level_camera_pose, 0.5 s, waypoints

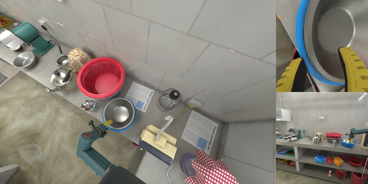R -237 792 20, 24 90 36, 52 -44 74, 58. Base. Camera 939, 0 93 36, 100 0 0
R441698255524590536552456574058 B500500500

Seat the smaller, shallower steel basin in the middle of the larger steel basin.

R424683235536577553543436564052
